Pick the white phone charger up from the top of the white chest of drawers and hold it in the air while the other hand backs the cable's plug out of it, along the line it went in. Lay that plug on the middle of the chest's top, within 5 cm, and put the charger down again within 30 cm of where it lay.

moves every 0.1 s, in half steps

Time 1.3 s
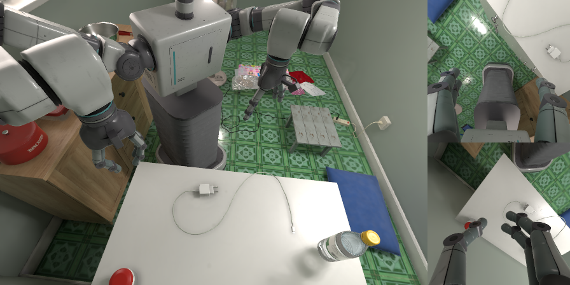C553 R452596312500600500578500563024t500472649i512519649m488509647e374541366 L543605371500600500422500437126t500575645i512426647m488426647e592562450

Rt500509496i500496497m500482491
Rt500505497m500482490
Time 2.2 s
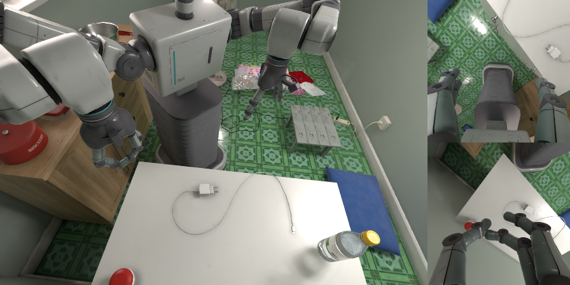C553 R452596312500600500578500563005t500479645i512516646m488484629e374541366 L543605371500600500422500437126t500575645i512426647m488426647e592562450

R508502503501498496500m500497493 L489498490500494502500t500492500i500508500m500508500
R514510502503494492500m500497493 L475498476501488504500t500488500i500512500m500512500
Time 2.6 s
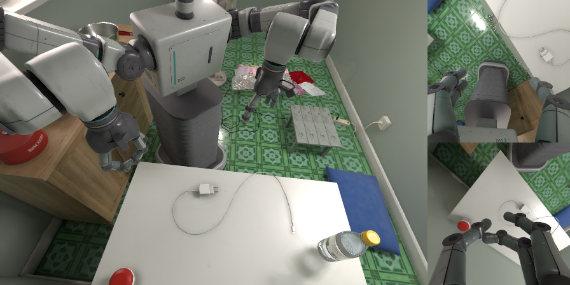C553 R455599313506600503574494567003t500479645i512516646m488482621e373544364 L537606364497600502430499429107t500563646i512439647m488439647e588562444

R516544503507486481500m500498493 L440516434504468511500t500493500i500511500m500511500
R514550504509484479500m500498493 L434524429504466513500t500495500i500511500m500511500
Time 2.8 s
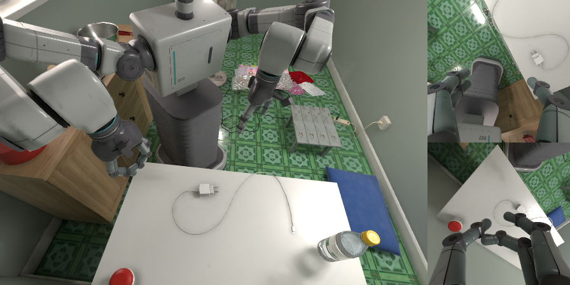C553 R456603312511599506571488569003t500479645i512516646m488481618e371548362 L532607358493600503436498423099t500559646i512443647m488443647e583563437

R512552504510484477500m500498493 L436534429504464513500t500495500i500511500m500511500
R510552504510484477500m500499493 L438540431504464513500t500494500i500504500m500504500
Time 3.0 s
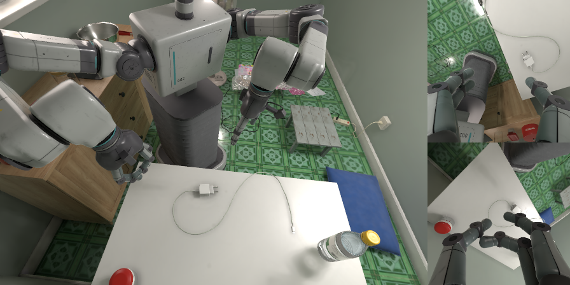C553 R458610313520597511564478573002t500479645i512516646m488480613e369555359 L524612349487599504450497414088t500556646i512451647m488451647e577566430

R508550503509484479500t500502499m500499493 L443548436504464513500t500492500i500504500m500504500
R507550505509484479500t500503499 L447554439502464512500t500491500i500503500m500503500
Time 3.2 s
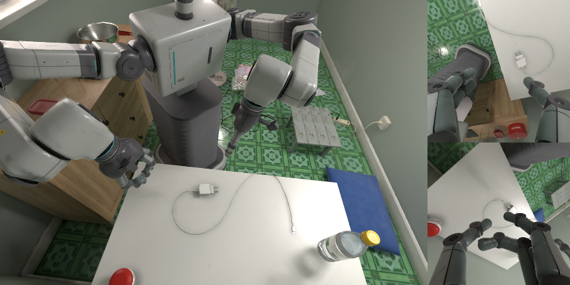C553 R459615313526595516558471576001t500480645i512516646m488479609e366562357 L518617342482598504461497408082t500551646i512452647m488452647e572570425

R507554505509484479500t500503498 L450566443504464513500t500498500i500505500m500505500
R506554503507484479500t500503498m500500498 L454572448504464513500t500502500i500501500m500501500
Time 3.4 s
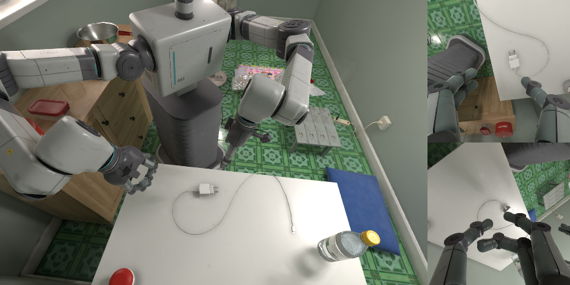C553 R460621313532592521551464578000t500482644i512516646m488479607e364569355 L512625335477597503473497404077t500549646i512455647m488455647e567574420

R504554503507484479500t500503498m500500499 L457578453504464513500t500498500i500501500m500501500
R504552503509486479500t500503498 L462580460502466512500t500493500i500506500m500506500
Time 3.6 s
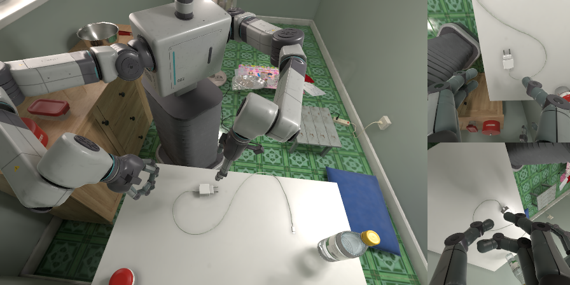C553 R461626313536590524546460579000t500483642i512516646m488479607e363576354 L509630331474597502483498402078t500550646i512455647m488455647e563580417

R503550505509486481500t500503498 L467580468502466512500t500482499i500514499m500514499
R503542505507488483500t500502498 L474572476502470511500t500500499i500500499m500500499
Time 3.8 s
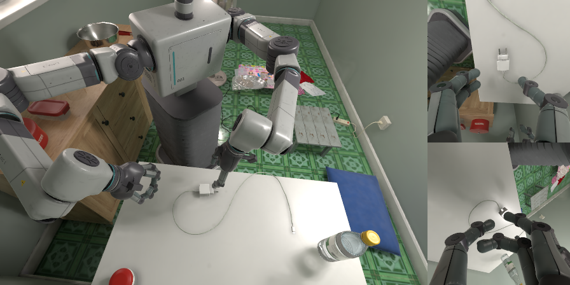C553 R461632313542585531537453580000t500485641i512516646m488479607e362581353 L505641327469595500498499400060t500539646i512463647m488463647e560585415

R501534506506490487500 L480560485503478507500t500503500i500495500m500495500
R499526504504492488500 L485548494501486504500
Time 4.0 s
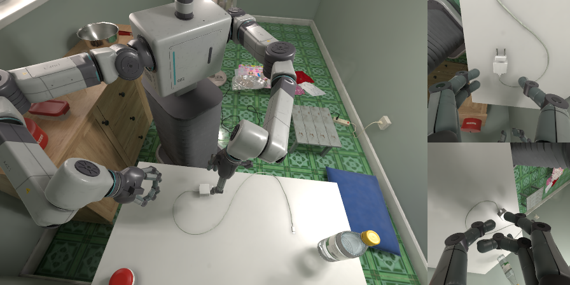C553 R462636313545583534532450580000t500486640i512516646m488479607e362583353 L503647325467594499505500400070t500544646i512458647m488458647e559590414

R499518504503494492500 L486534498t500503500
R499510504501496496500 L492522501
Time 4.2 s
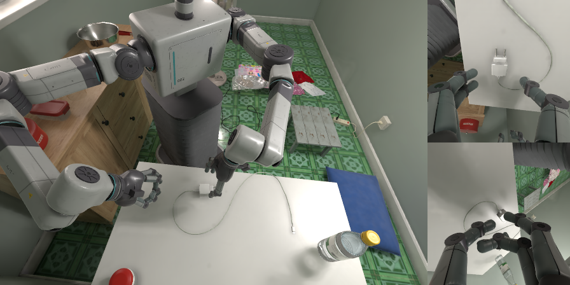C553 R462638313546581536529448580000t500486640i512516646m488479607e362584353 L501651324466594498506500400073t500546646i512456647m488456647e558592413

R499504506500498498500 L496508501
L499502504
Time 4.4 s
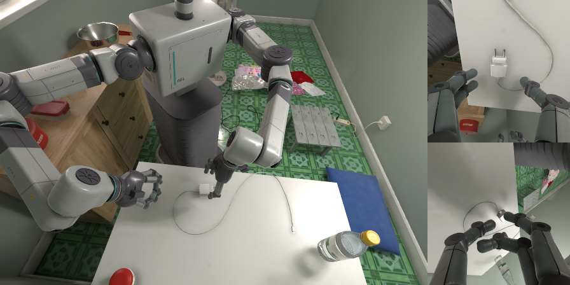C553 R462638313546581536528448580000t500486640i512516646m488479607e362585353 L501652324466594498506500400073t500546646i512456647m488456647e557593413

hold
hold
hold
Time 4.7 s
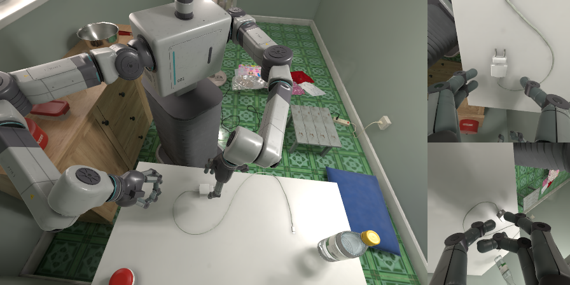C553 R462638313546581536529448580000t500486640i512516646m488479607e362585353 L501652324466594498506500400074t500546646i512456647m488456647e557593413

hold
L501494504
R497496506 L501494506
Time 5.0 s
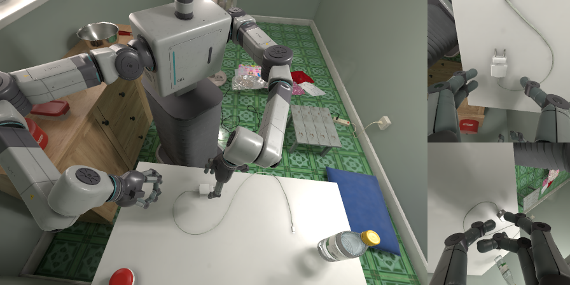C553 R462638313546581536529448580000t500486640i512516646m488479607e362585353 L501652324466594498506500400074t500546646i512456647m488456647e557593413

L501494506
hold
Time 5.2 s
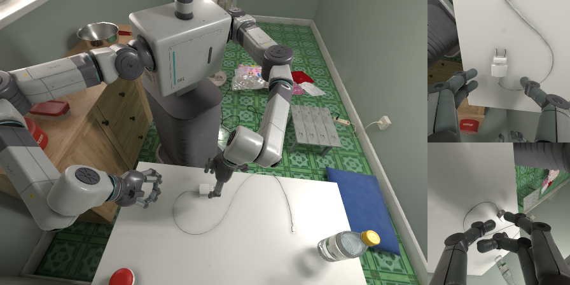C553 R462638313546581536529448580000t500486640i512516646m488479607e362584353 L501652325466594498506500400074t500546646i512456647m488456647e558593413

hold
L493514503t500499500i500501500m500501500
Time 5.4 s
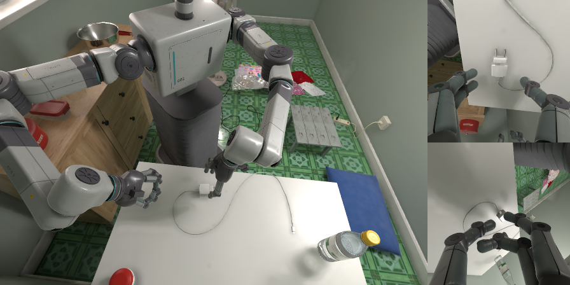C553 R462638313546581536529448580000t500486640i512516646m488479607e362584353 L501652325466594498506500400074t500546646i512456647m488456647e558593413

L488530502500500502500t500495500i500505500m500505500
L484546501
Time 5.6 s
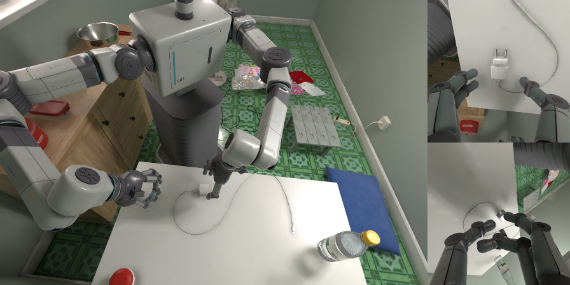C553 R462638313546581536529448580000t500486640i512516646m488479607e362584353 L500655325466594498506500400072t500545646i512456647m488456647e557595413

L486546500t500495500i500505500m500505500
L485540504t500495500i500505500m500505500
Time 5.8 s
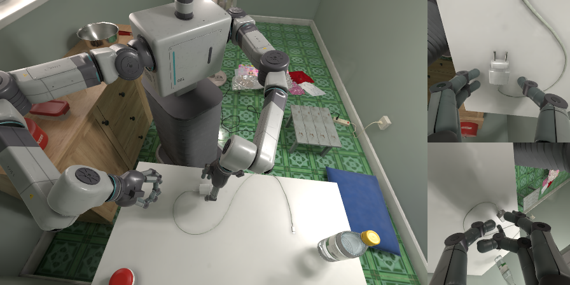C553 R462638313546581536529448580000t500486640i512516646m488479607e362584353 L498660324465594498506500400065t500542646i512460647m488460647e555597412

L487528504t500495500i500505500m500505500
L493518503t500495500i500505500m500505500
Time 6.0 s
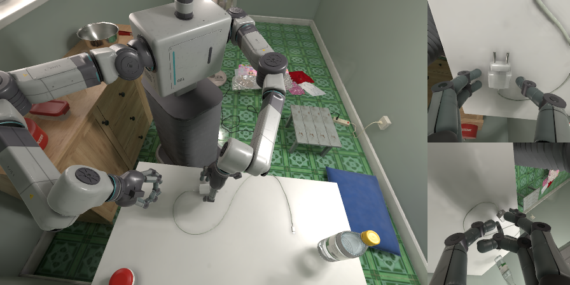C553 R462638313546581536529448580000t500486640i512516646m488479607e362584353 L497664324465594498506500400058t500538646i512463647m488463647e555599412

L497510504t500495500i500505500m500505500
Lt500495500i500505500m500505500
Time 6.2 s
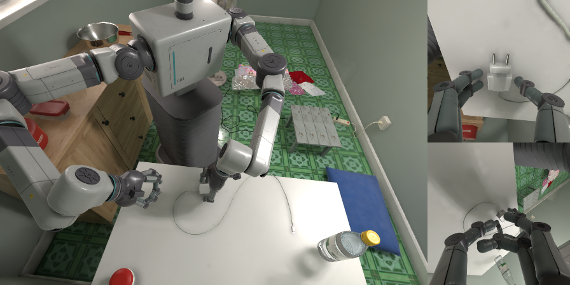C553 R462638313546581536529448580000t500486640i512516646m488479607e362584353 L496665324465594498506500400052t500535646i512466647m488466647e554600412

L499498504t500495500i500505500m500505500
Lt500495500i500505500m500505500
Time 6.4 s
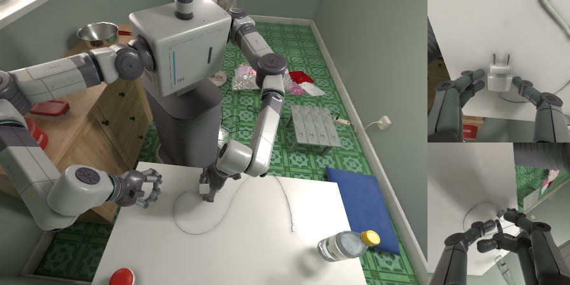C553 R462638313546581536529448580000t500486640i512516646m488479607e362584353 L496665324465594498506500400047t500532646i512469647m488469647e554600412

Lt500495500i500505500m500505500
Lt500495500i500505500m500505500
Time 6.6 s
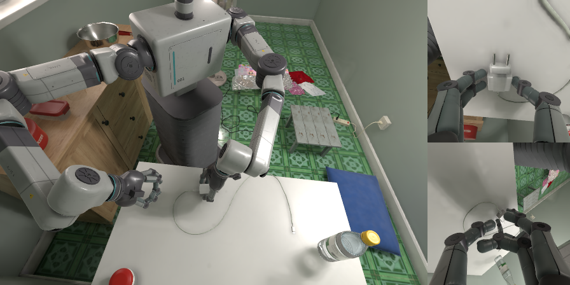C553 R462638313546581536529448580000t500486640i512516646m488479607e362584353 L496665324465594498506500400043t500530646i512471647m488471647e554600412

Lt500495500i500506500m500506500
Lt500494500i500506500m500506500
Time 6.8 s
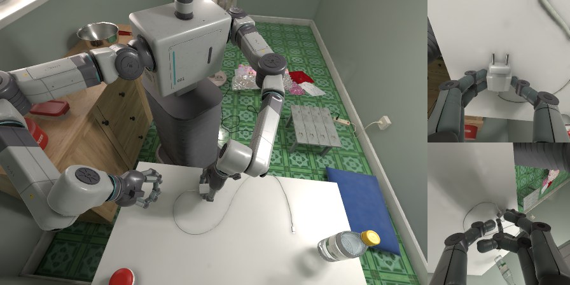C553 R462638313546581536529448580000t500486640i512516646m488479607e362584353 L496665324465594498506500400037t500527646i512474647m488474647e554600412

R501496504 Lt500499500i500501500m500501500
R513496506 L500486502t500488496i500508497m500508497
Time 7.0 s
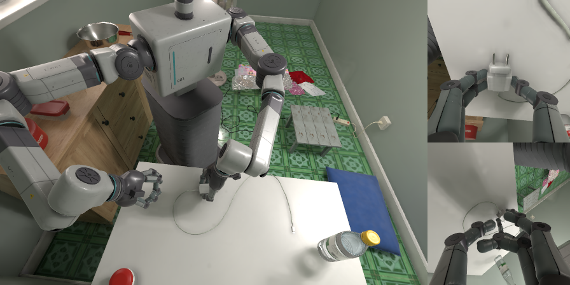C553 R462638313546581536529448580000t500486640i512516646m488479607e362585353 L496665324466594498506500400037t500527646i512474647m488474647e554600412

R527498508 L502474502t500478491i500516494m500516494
R543500509e535638469 L502456502500498500500t500470487i500523492m500523492e498474498
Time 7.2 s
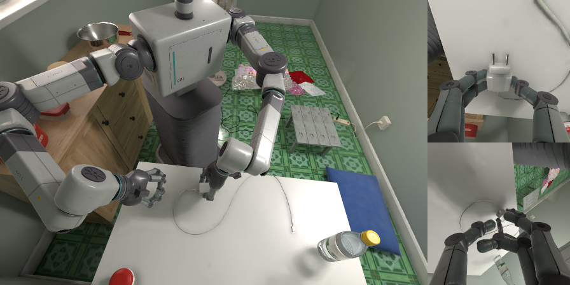C553 R466638314546581536528448580000t500486640i512516646m488479606e363592351 L496662324465594498506500400033t500525645i512475646m488475646e554599412

R557498509e554640466 L506442501
R573496514 L512430498500496500500
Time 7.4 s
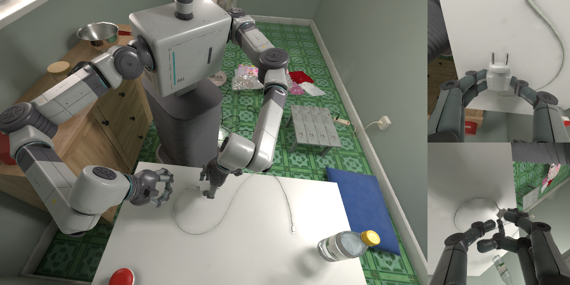C553 R472638314547581536529448580000t500486640i512516646m488479607e368606348 L497656324466594498507500400033t500525645i512475646m488475646e555595412

R577494514500498500500 L519424495500494500500
R573498514 L527434494500494500500
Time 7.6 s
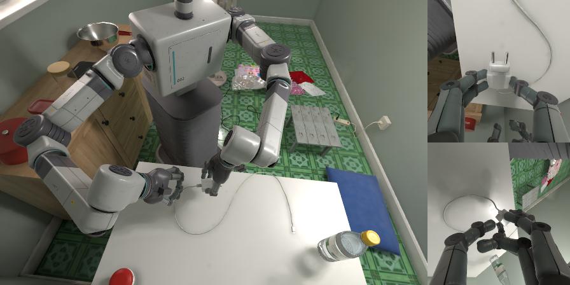C553 R480638315546581537528447580000t500486640i512516646m488479607e375615344 L499649323466594497510500400033t500525645i512475646m488475646e555591412

R563496510500500500500 L530450489500494500500
R551496510 L528468488i500526491m500518494
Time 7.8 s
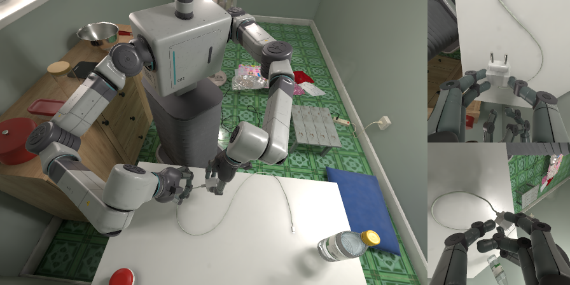C553 R487638316546581537528447580000t500486640i512516646m488479607e382619342 L503644321466594496512500401030t500523644i512474647m488478646e556589413

R537496508 L519482493500498500500
R525498506 L512490498
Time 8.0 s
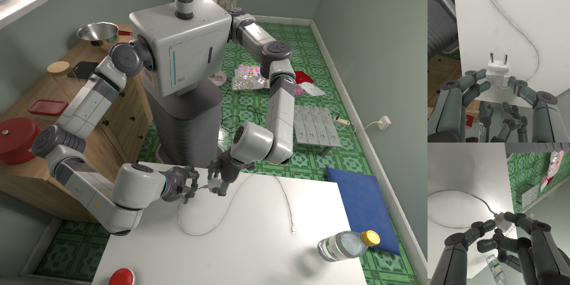C553 R489638317546581537528447580000t500486640i512516646m488479607e385621340 L504643320466594496512500401030t500523644i512474647m488478646e555588412

R517498505
R510496504
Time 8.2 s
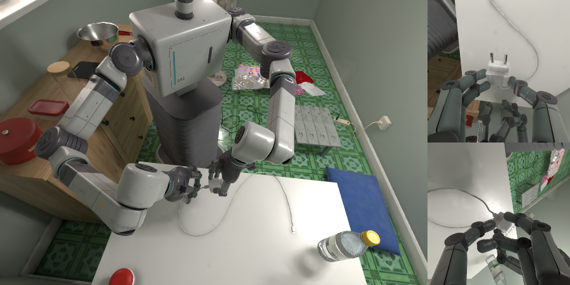C553 R492638317546581537528447580000t500486640i512516646m488479607e387621340 L505643320466594496512500401030t500523644i512474647m488478646e555588412

hold
hold
hold
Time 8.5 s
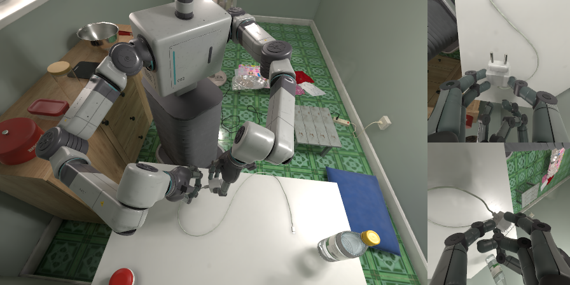C553 R492638317546581537528447580000t500486640i512516646m488479607e388622339 L505643320466594496512500401030t500523644i512474647m488478646e555588412

L501508504501500504500
L501522504504500511500
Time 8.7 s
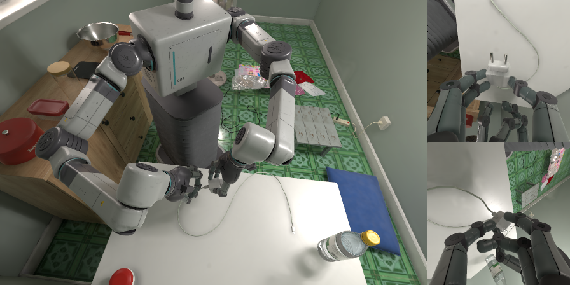C553 R492638317546581537528447580000t500486640i512516646m488479607e387622339 L505645320464593497512501401030t500523644i512474647m488478646e555589412

L502538502507500517500
L502548500511502520500
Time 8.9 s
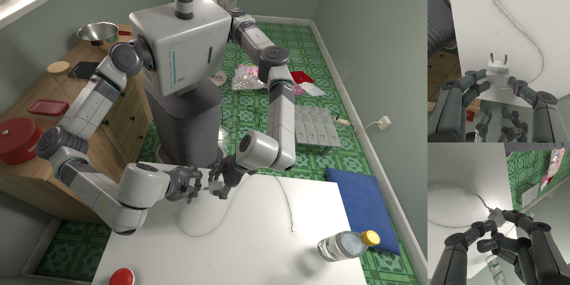C553 R492638317546581537528447580000t500486640i512516646m488479607e387622339 L505649320458591500512505401030t500523644i512474647m488478646e554593412

L502556500513502522500
L502554502511502522500
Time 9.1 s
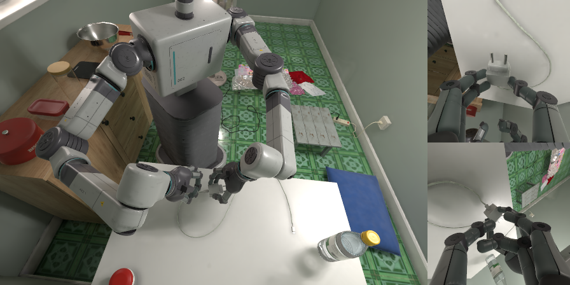C553 R492638317546581537528447580000t500486640i512516646m488479607e387622339 L505655319451587505510511401030t500523644i512474647m488478646e550599411

L501546504506500515500
L501534506
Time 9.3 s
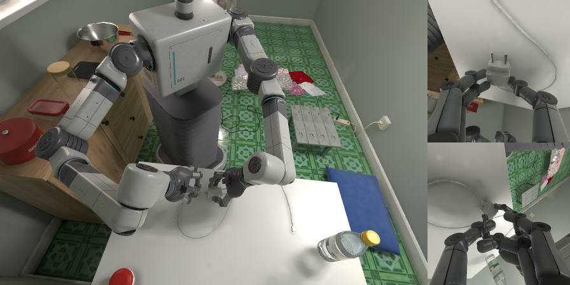C553 R492638317546581537528447580000t500486640i512516646m488479607e387622339 L505660319447584506510513401030t500523644i512474647m488478646e547604410

L501524506
L501516506t500474489i500527489
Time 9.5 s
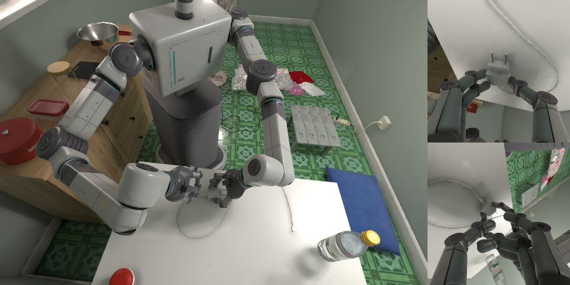C553 R492638317546581537528447580000t500486640i512516646m488479607e387622339 L505662319447584506510513401030t500523644i512474647m488478646e546605410

L499510506
L499504506
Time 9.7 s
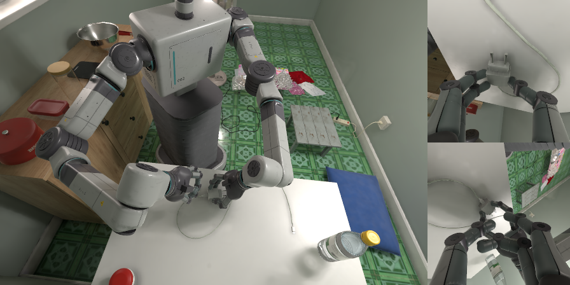C553 R492638317546581537528447580000t500486640i512516646m488479607e387622339 L505663319447584506510513401030t500523644i512474647m488478646e545606410

hold
hold
Lt500487496i500514496m500510497
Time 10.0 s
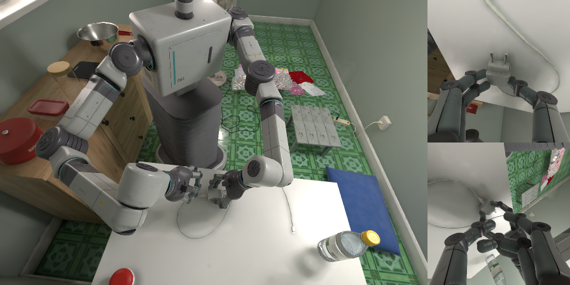C553 R492638317546581537528447580000t500486640i512516646m488479607e387622339 L505663319447584506510513401031t500523644i512474647m488478646e545606410

Lt500499500i500500501m500501500
Lt500501500i500499500m500499500
Lt500502500i500499500m500498500
Lt500502500i500499499m500497500
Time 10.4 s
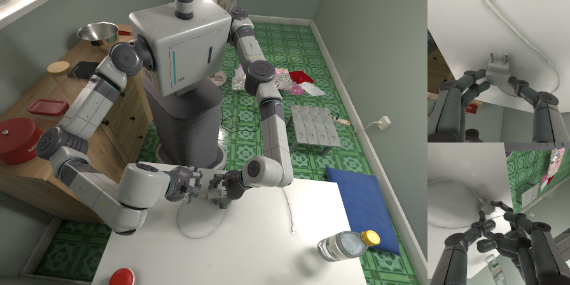C553 R492638317546581537528447580000t500486640i512516646m488479607e387622339 L505663319447584506510513401034t500526645i512471648m488477646e545606410

Lt500502499i500498499m500496500
Lt500509500i500492499m500488501
